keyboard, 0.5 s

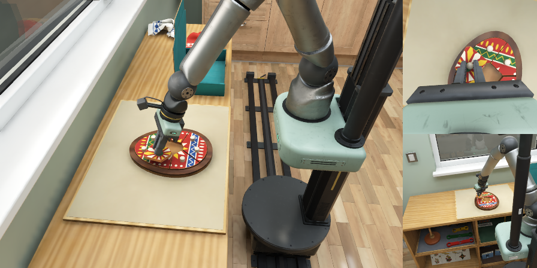R -129 656 662, -36 92 -11, -29 0 96, 15. Base. Camera 739, 0 67 74, 100 0 0

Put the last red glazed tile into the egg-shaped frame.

> d28 f16 w54 e5 x15
